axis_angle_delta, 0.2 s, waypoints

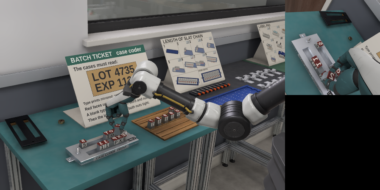R 582 -356 102, -8 3 -100, 95 -30 -8, 6, tips 15 32 124, 16 60 125, 7 45 63, -10 42 56, -22 41 51. Base. Camera 427 636 637, 7 -92 -38, -99 -9 5

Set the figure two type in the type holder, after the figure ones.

position: 4.0 2.6 -0.1; rotation: 0.02 0.14 -0.99 13.6; gripper: 0.0; thumb: 0.2 1.8 -0.6; index: 0.3 -1.8 -0.7; middle: 0.0 0.0 0.0; ring: 0.0 0.0 0.0; little: 0.0 0.0 0.0
base: 0.0 0.0 0.0
